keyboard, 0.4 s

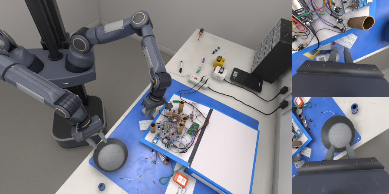R -127 668 262, 42 88 -24, -84 28 -46, 37. L 93 699 440, -12 98 -17, -82 -20 -53, 22. Camera 749, 9 78 62, 99 -11 0

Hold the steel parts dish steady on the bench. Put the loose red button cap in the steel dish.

R> a15 f4 s19 e2 L> d1 f5 s1 i3 e1 j2
